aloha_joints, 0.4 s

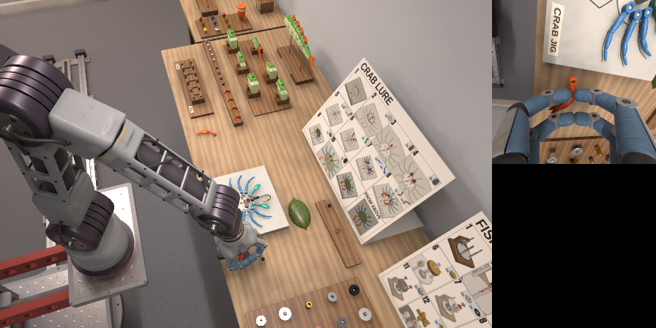R joints 27 4 133 2 30 -43, 689 -186 29, 21 -9 -97, 95 24 18, 2, tips 19 -10 131, 18 8 131, -18 6 129, -18 -6 129. Torso joints 242. Camera 577 -514 929, 18 55 -82, 95 -30 1
[0.476, 0.076, 2.320, 0.036, 0.517, -0.743, 0.02, 0.019, -0.010, 0.131, 0.018, 0.008, 0.131, -0.018, 0.006, 0.129, -0.018, -0.006, 0.129, 0.242]

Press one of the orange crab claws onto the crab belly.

[0.456, 0.067, 2.322, -0.008, 0.523, -0.649, 0.00, 0.019, -0.007, 0.128, 0.018, 0.002, 0.128, -0.018, 0.003, 0.128, -0.018, -0.003, 0.128, 0.242]
